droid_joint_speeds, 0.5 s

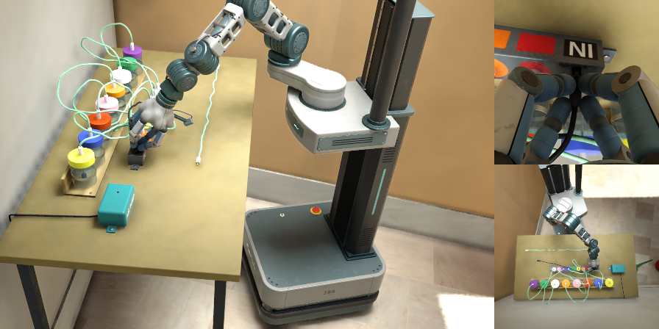R joints 52 -85 43 90 20 22 -17, 669 76 71, 50 -6 -86, 68 64 35, 13, tips 0 -15 158, 16 0 158, 0 17 158, -20 0 158. Torso joints 581. Base. Camera 734 1453 1049, -23 -76 -61, -97 24 6

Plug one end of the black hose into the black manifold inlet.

[0.00, 0.01, 0.04, 0.00, -0.04, -0.04, 0.03, 1.00, 0.000, 0.031, -0.018, -0.044, 0.000, -0.028, 0.000, -0.044, -0.029, 0.042, 0.000, -0.028, 0.000, 0.000, 0.000, 0.000]
